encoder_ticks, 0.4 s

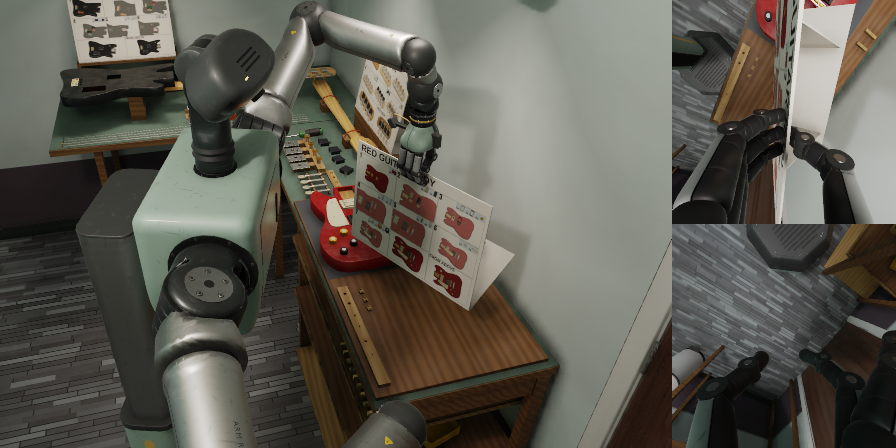R joints 71 74 -91 134 -79 -18 93, 329 -325 151, 0 0 -100, 57 82 0, 34, tips 0 -27 145, 23 102 129, 0 25 147, -23 102 130. L joints 158 62 -147 118 -84 22 -3, 435 408 402, 5 6 -100, 72 69 8, 0, tips 0 9 144, 23 -6 146, 0 -6 146, -23 -6 145. Torso joints 865. Base. Camera 271 -801 1122, -2 81 -59, 100 4 2
2853,2894,1015,3578,1145,1847,3108,34,0,-27,145,23,102,129,0,25,147,-23,102,130,3845,2755,378,3394,1092,2298,2015,0,0,9,144,23,-6,146,0,-6,146,-23,-6,145,865,0,0,2048

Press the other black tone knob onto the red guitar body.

2852,2892,1014,3575,1145,1847,3107,34,0,-27,145,23,102,130,0,25,147,-23,102,129,3845,2754,379,3394,1093,2298,2016,0,0,-13,131,23,7,139,0,8,139,-23,7,139,865,1,-7,2034
